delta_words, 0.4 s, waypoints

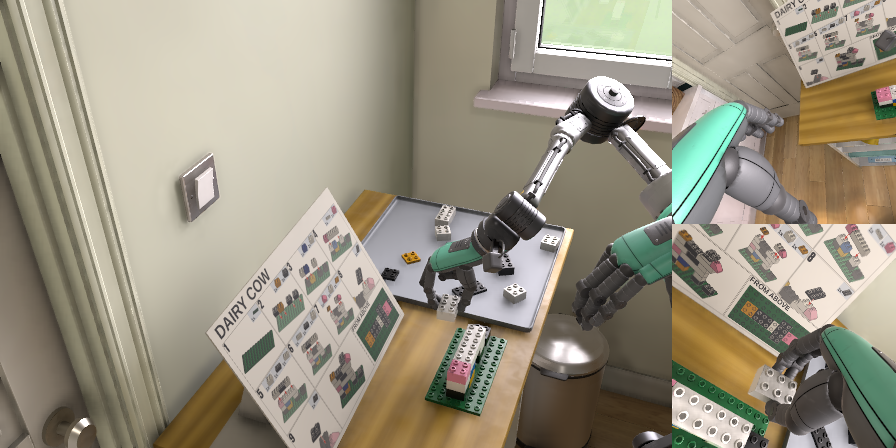R 161 802 973, 0 100 1, -92 0 39, 27, tips 14 24 124, 24 65 126, 7 66 125, -10 41 57, -21 41 52. L 329 563 663, 0 100 0, 100 0 2, 96, tips 15 12 123, 21 -106 124, 4 -106 125, -13 -107 122, -28 -104 102. Base. Camera 909, -2 54 84, 100 5 0

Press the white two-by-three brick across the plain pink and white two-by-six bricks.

R right 5 up 4 near 92 tipnear 1 cw 1 close 15t502513497i499492498m499495498r500502499l500500499 L right 0 B500500500
